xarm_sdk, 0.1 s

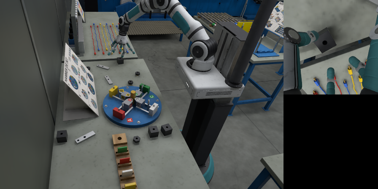R 483 -504 82, 15 5 -99, 39 -92 1, 82, tips 0 -49 147, 111 -36 131, 29 40 147, -29 40 147, -111 -36 131. Base. Camera 602 956 835, -17 -76 -62, -98 16 8
arm.set_servo_cartesian([482.6, -503.7, 81.6, 179.4, -8.9, 22.9])
arm.set_gripper_position(441)
arm.move_thumb(0.0, -49.0, 146.7)
arm.move_index(111.0, -35.9, 131.0)
arm.move_middle(29.0, 39.7, 146.8)
arm.move_ring(-28.8, 39.5, 146.7)
arm.move_little(-111.3, -36.1, 130.7)
base.move(0.0, 0.0, 0.0)

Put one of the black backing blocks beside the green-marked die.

arm.set_servo_cartesian([482.5, -504.0, 81.7, 179.1, -8.9, 22.9])
arm.set_gripper_position(443)
arm.move_thumb(0.0, -48.4, 146.6)
arm.move_index(112.9, -36.7, 129.7)
arm.move_middle(28.7, 39.4, 146.7)
arm.move_ring(-28.4, 39.2, 146.4)
arm.move_little(-113.5, -36.7, 128.4)
base.move(0.0, -0.2, 0.0)
